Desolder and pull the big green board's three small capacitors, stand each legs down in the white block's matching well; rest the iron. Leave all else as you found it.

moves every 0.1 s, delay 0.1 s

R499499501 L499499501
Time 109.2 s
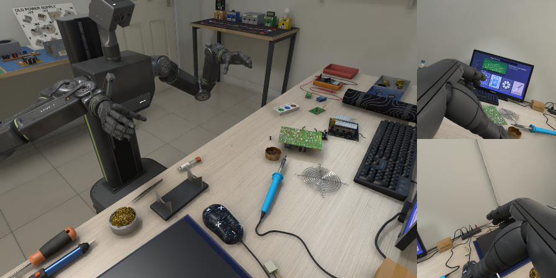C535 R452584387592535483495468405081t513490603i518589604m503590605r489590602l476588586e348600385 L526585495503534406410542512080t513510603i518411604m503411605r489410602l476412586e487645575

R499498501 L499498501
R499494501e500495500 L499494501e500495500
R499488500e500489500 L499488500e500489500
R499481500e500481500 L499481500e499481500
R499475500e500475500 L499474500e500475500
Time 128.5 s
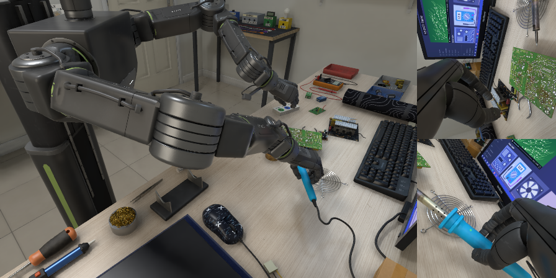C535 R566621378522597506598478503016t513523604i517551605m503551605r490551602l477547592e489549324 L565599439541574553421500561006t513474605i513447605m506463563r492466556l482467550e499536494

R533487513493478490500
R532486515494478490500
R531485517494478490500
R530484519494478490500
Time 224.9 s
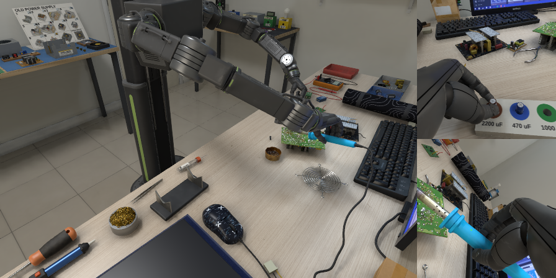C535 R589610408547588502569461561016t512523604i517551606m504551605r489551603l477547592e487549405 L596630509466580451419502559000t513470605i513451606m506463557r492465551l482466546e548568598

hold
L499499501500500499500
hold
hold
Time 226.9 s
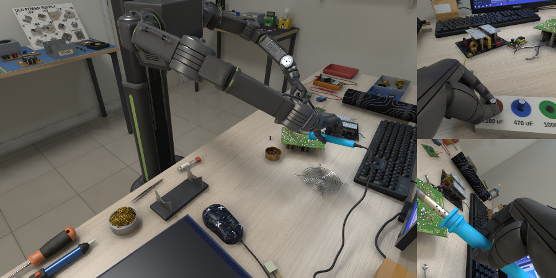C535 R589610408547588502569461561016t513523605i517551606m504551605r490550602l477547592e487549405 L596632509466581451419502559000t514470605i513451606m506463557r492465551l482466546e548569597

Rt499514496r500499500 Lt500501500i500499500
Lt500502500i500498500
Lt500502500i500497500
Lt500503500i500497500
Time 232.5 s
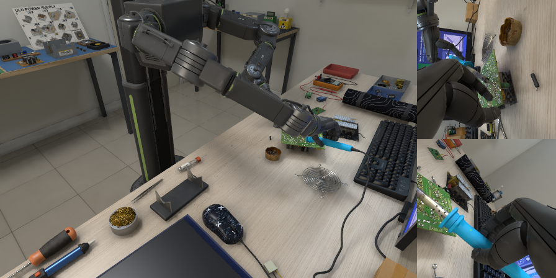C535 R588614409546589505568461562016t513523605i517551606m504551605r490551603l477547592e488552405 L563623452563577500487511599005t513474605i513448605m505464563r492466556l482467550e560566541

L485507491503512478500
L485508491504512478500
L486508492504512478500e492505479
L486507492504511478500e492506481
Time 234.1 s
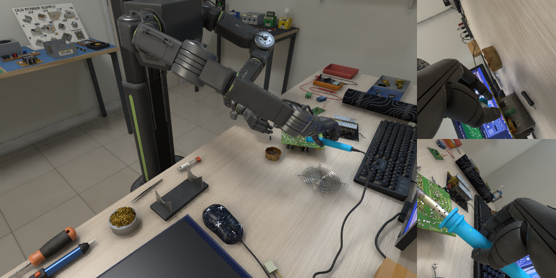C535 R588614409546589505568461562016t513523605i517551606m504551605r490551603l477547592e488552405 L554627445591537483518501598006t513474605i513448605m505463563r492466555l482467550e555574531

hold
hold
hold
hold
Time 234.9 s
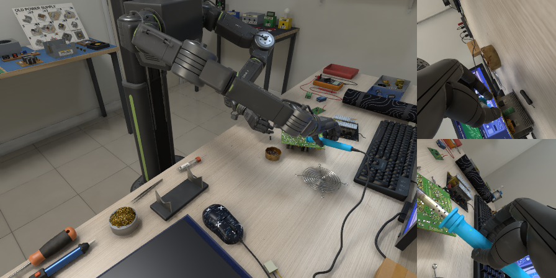C535 R588614409546589505568461562016t513523604i517551606m504551605r489551603l477547592e488552405 L555628445591537483518501598006t513474605i513448605m505463563r492466555l482467550e555575532

L514509498
L515510498
L515509498
L513507498
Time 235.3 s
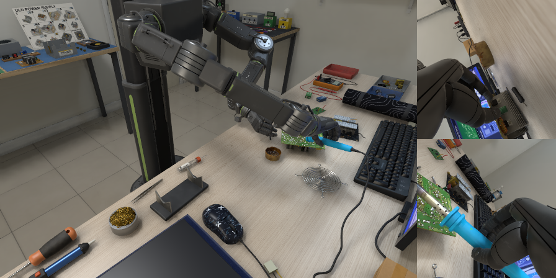C535 R588614409546589505568461562015t514524604i517552606m503552606r489551603l477547592e488552405 L560631444591537483518500598006t513474605i513448605m505463563r492466555l482467550e554577534

Rt499514496m500497499r500498499 L512505499
L510503499
L509502499
L509501499
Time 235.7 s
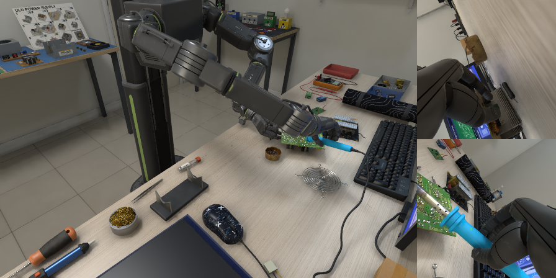C535 R588614409546589505568461562016t513523604i517552606m503551605r489550602l477547592e488552405 L564632444591537483518500598006t513474605i513448605m505463563r492466555l482467550e554578534

L508501500
L506500500
L503500500
hold
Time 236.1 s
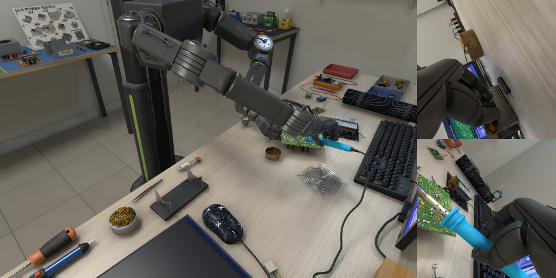C535 R588614409546589505568461562016t513523604i517552606m503551605r489550602l477547592e488552405 L566633443591537483518500598006t513474605i513448605m505463563r492466555l482467550e554577534

hold
Lt500496500i500502500
Lt499494499i500504500
Lt499494499i500504500
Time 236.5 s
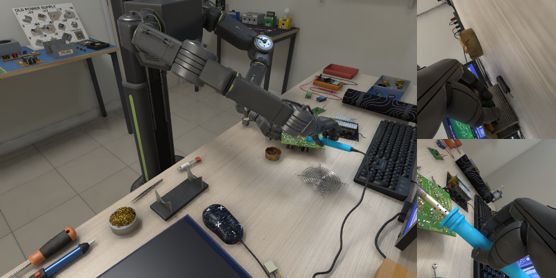C535 R588614409546589505568461562016t513523604i517552606m503551605r489550602l477547592e488552405 L567633443591537483518500598004t513473605i513448605m505463563r492466555l482467550e554577534

Lt499499500i500505500
Lt500498499i500502499
Rt498514496r501499500 Lt500494498i501505498m500500498r500500498l500500499
Lm500500497l500500498
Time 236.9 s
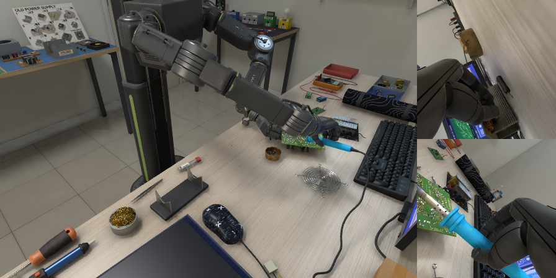C535 R588614409546589505568461562016t513523604i517552606m503551605r489550602l477547592e488552405 L567633443591537483518500598001t513471605i513451606m505463563r492466555l482467550e554577534

Lr500500497
Lt500495499m500500497l501500498
Lm500500497r500500498l501500498
Lr500499498
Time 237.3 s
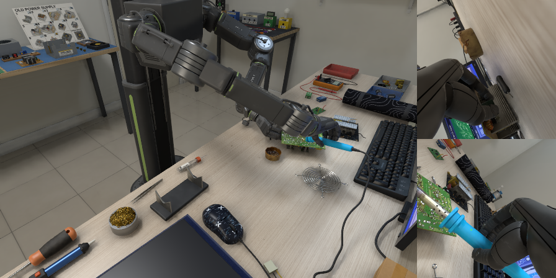C535 R588614409546589505568461562016t512523604i517551606m503552606r489551603l477547592e488552405 L567633443591537483518500598000t513470604i513451605m505463560r492466553l482467548e554577534

hold
hold
R499499502
R499500502 L499499502
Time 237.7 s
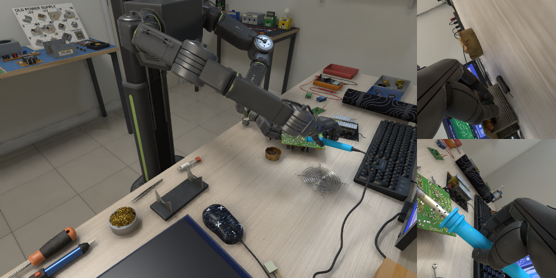C535 R588614409546589505568461562016t512523604i517551606m503552606r489551603l477547592e488552405 L567633443591537483518500598000t513470604i513451605m505463557r492465551l482467546e554577534

R499500502499500499500
R499500502
hold
R498500502499500499500
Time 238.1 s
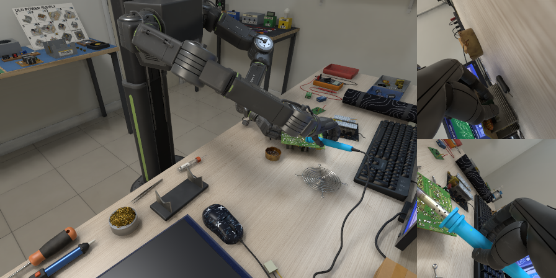C535 R588614409547588505568461562016t512523604i517551606m503552606r489551603l477547592e488552405 L567633443591537483518500598000t513470604i513451605m505463557r492465551l482467546e554577534

hold
hold
hold
R499499501
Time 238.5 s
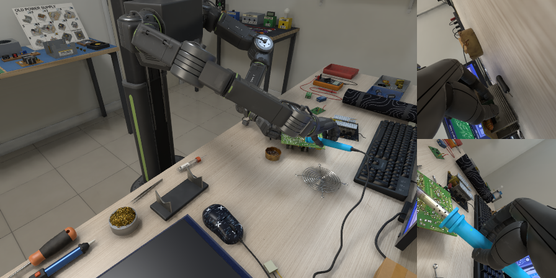C535 R588615409547588504568461562016t512523604i517551606m503552606r489551603l477547592e487552405 L567633443591537483518500598000t513470604i513451605m505463557r492465551l482467546e554577534

hold
hold
hold
hold
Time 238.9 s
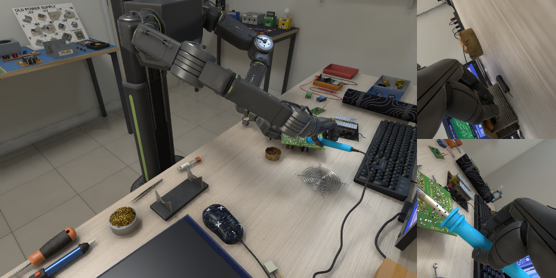C535 R588615409547588504568461562016t512523604i517551606m503552606r489551603l477547592e487552405 L567633443591537483518500598000t513470604i513451605m505463557r492465551l482467546e554577534

hold
hold
hold
hold
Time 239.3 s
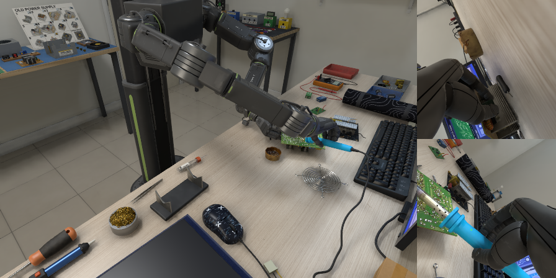C535 R588615409547588504568461562016t512523604i517551606m503552606r489551603l477547592e487552405 L567633443591537483518500598000t513470604i513451605m505463557r492465551l482467546e554577534

hold
hold
hold
hold
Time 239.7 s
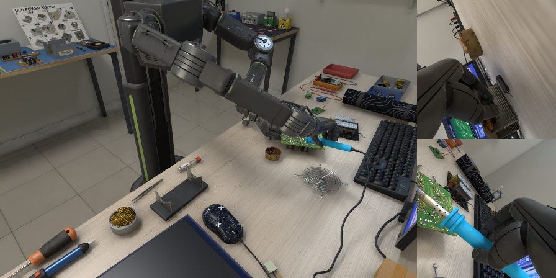C535 R588615409547588504568461562016t512523604i517551606m503552606r489551603l477547592e487552405 L567633443591537483518500598000t513470604i513451605m505463557r492465551l482467546e554577534

hold
hold
hold
hold
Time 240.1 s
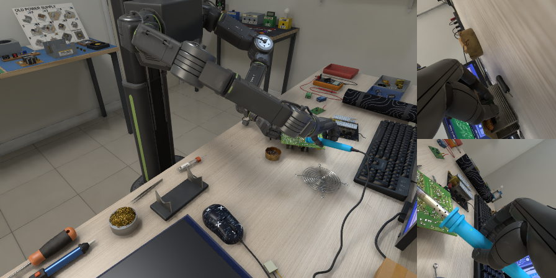C535 R588615409547588504568461562016t512523604i517551606m503552606r489551603l477547592e487552405 L567633443591537483518500598000t513470604i513451605m505463557r492465551l482467546e554577534

hold
hold
hold
hold
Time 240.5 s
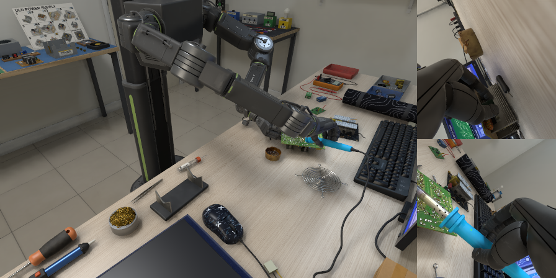C535 R588615409547588504568461562016t512523604i517551606m503552606r489551603l477547592e487552405 L567633443591537483518500598000t513470604i513451605m505463557r492465551l482467546e554577534

hold
hold
Rt500514496i500491497r500497499
hold
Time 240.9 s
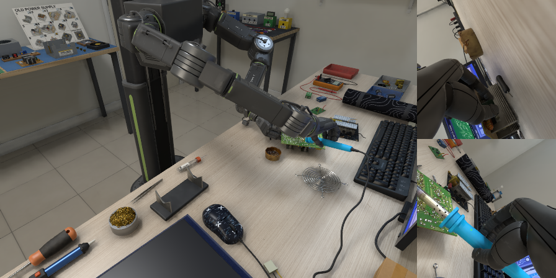C535 R588615409547588504568461562016t512523604i517551606m503552606r489551603l477547592e487552405 L567633443591537483518500598000t513470604i513451605m505463557r492465551l482467546e554577534

hold
L500500501501500500500
L499501501502501500500
hold
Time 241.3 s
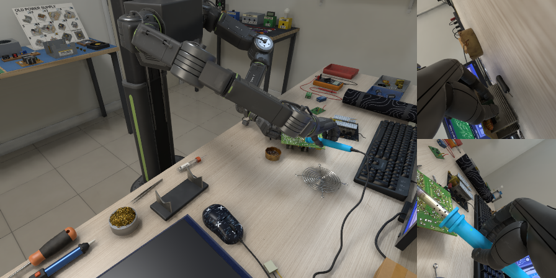C535 R588615409547588504568461562016t513523604i518551606m503551606r489550603l477547592e487552405 L567633443591537483518500598000t513470604i513451605m505463557r492465551l482467546e554577534

hold
hold
L500499501
hold
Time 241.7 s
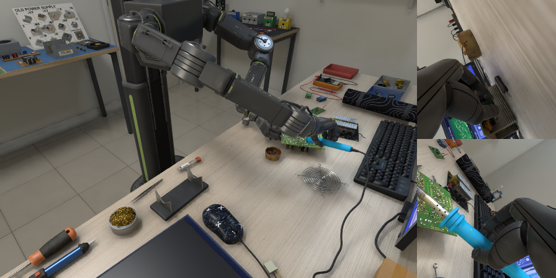C535 R588615409547588504568461562016t513523604i518551606m503551606r489550603l477547592e487552405 L567634443591537483519498598000t513470604i513451605m505463557r492465551l482467546e554577534

hold
L499500501501500501500
L499501501502500502500
L499502501503501502500t501495499
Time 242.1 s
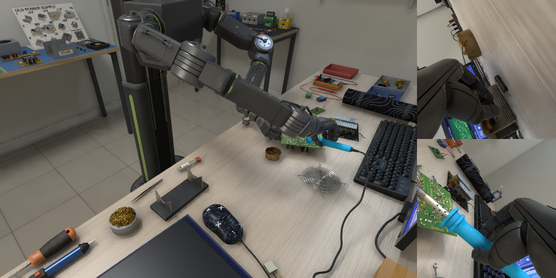C535 R588615409547588504568461562016t513523604i518551606m503551606r489550603l477547592e487552405 L567634443591538483519497598000t513470604i513451605m505463557r492465551l482467546e554577534

L499502501503501502500
hold
L500500502
hold
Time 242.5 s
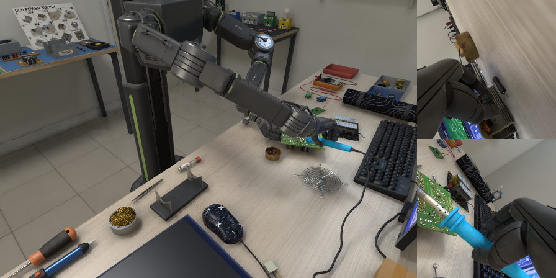C535 R588615409547588504568461562016t513523604i518551606m503551606r489550603l477547592e487552405 L566635443590540484520495598000t513470605i513451605m505463557r492465551l482467546e555576534

hold
hold
R499496501 L497499501
R499493500 L494499502e500498497
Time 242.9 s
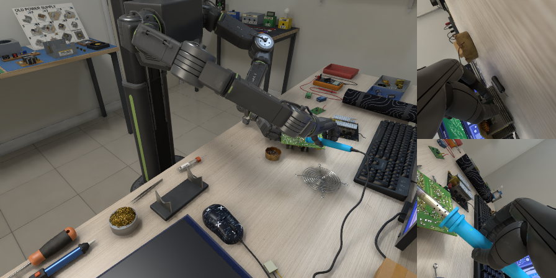C535 R588615409547588504568461562016t513523604i518551606m503551606r489550603l477547592e487552405 L567635444590540484520495598000t513470605i513451605m505463557r492465551l482467546e555576534

R500490500 L489499503
R500487499 L486497503
R500487499 L484491503
R500489500 L485485503
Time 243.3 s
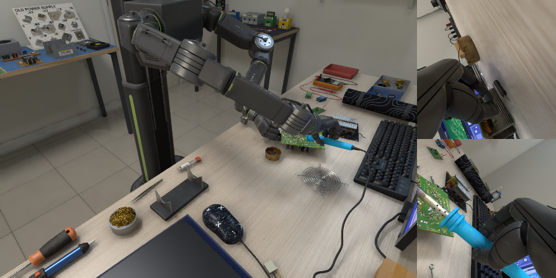C535 R588612409547588504568461562016t513523604i518551606m503551606r489550603l477547592e487550405 L563634444590540484520495598000t513470605i513451605m505463557r492465551l482467546e555576534

L487478503500500501500
L490475505500500503500
R499497501 L492477508500499507500
R499498501 L495482511500498511500
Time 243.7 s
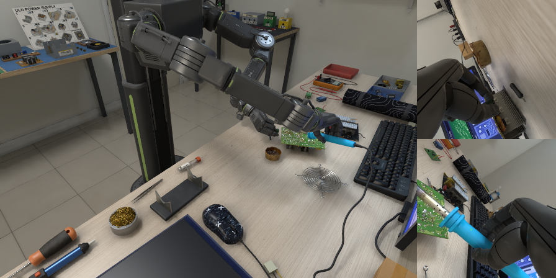C535 R588610409547588504568461562016t513523604i518551606m503551606r489550603l477547592e487549405 L560629445589542484520495598000t513470605i513451605m505463557r492465551l482467546e556574534

L499490516501497516500e510486516
L501496519502497521500
L503500522502496524500
L503501522502496525500
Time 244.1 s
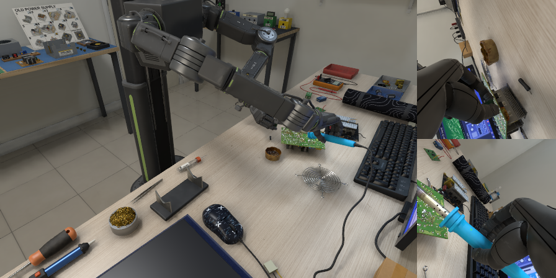C535 R588610409547588504567461562016t513523604i518551606m503551606r489550603l477547592e487549405 L559626450581558487518497598000t513470605i513451605m505463557r492465551l482467546e560569541

L504501522502496525500
L504502523502496526500
L505503523502496526500
L505503523502496526500e506483524
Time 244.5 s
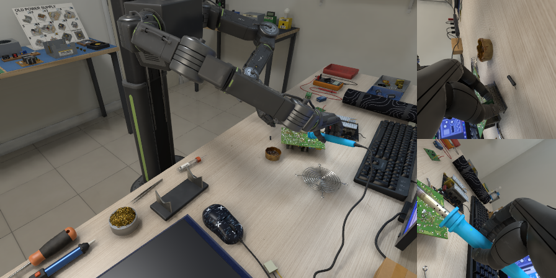C535 R588610409547588504567461562016t513523604i518551606m503551606r489550603l477547592e487549405 L559627457562578491514500599000t513470605i513451605m505463557r492465551l482467546e562565550

L505503523502496526500
L505504523502496526500
L505504523502496526500
L505505523502496526500
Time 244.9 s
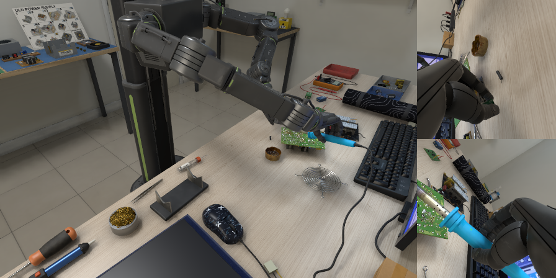C535 R588610409547588504568461562016t513523604i518551606m503551606r489550603l477547592e487549405 L560629463541591495511501599000t513470605i513451605m505463557r492465551l482467546e563561556

L505504522502496526500t501494498
L505504522502496526500l500499499
L505505521502496525500m500500499
L505505519502496524500
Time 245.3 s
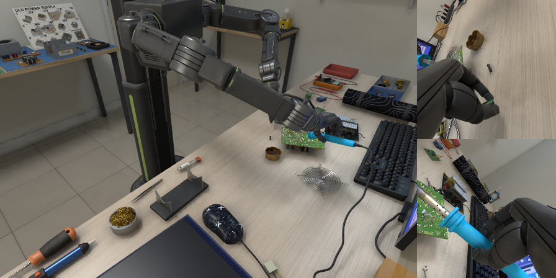C535 R588610409547588504568461563016t513523604i518551606m503551606r489550603l477547592e487549405 L561631471514599498506501600000t513469605i513451605m505463557r492465551l482467546e564556562

L504506515502497522500
L503507510501498520500
L502509506501499518500
L501509504500499515500
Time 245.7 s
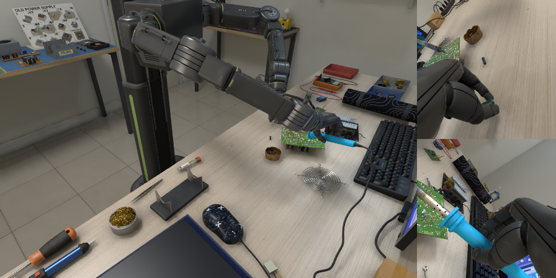C535 R588610409547588504568461562016t513523604i518551606m503551606r489550603l477547592e487549405 L562633476489599501503500600000t513469604i513451605m505463557r492465551l482466546e564554564

L500508502500500512500
L499507501500500509500t501497499i500503499
L499504500500500506500t500499500i500501500
Lt500501500i500499500
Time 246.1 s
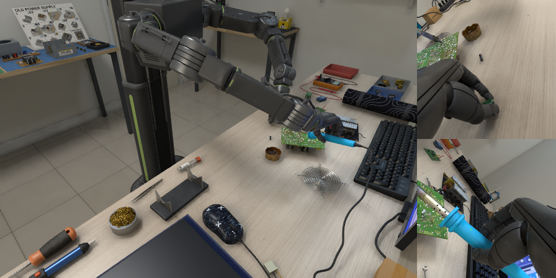C535 R588610409547588504568461563016t513523604i518551606m503551606r489550603l477547592e487549405 L562636477474597501502500600000t514470604i513451605m505463557r492465551l482466546e563561564

Lt500501500i500499500
L499500501t500502500i500498500
Lt500503500i500498500
Li500498500
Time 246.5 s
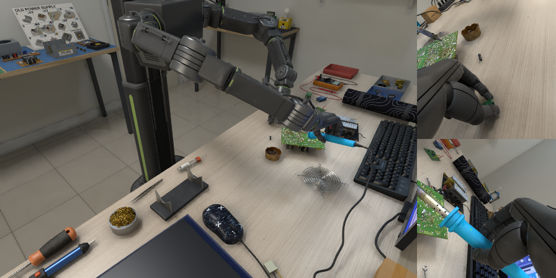C535 R588610409547588504568461563016t513523604i518551606m503551606r489550603l477547592e487549405 L562637476472596501502500600001t513470604i513449605m505463557r492465551l482466546e562562564

Lt500503500
Lt500503500
hold
hold
